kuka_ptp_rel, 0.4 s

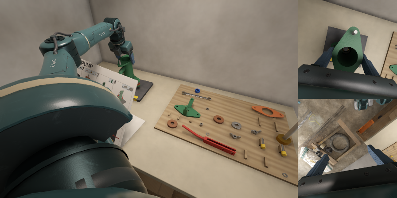R joints -4 119 20 109 122 -93 26, 358 -381 371, 0 0 -100, 0 100 0, 110. L joints 78 83 -74 49 -92 70 -4, 417 757 202, 33 19 -93, 50 -87 0, 76. Torso joints 421. Base. Head 54 40. Camera 80 71 558, 44 62 -65, 81 -58 0

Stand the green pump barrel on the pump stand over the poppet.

L: PTP_REL {A1 -1.51, A2 -0.03, A3 -0.51, A4 -0.06, A5 1.14, A6 -1.68, A7 -0.02}
L: GRIP(63.9)
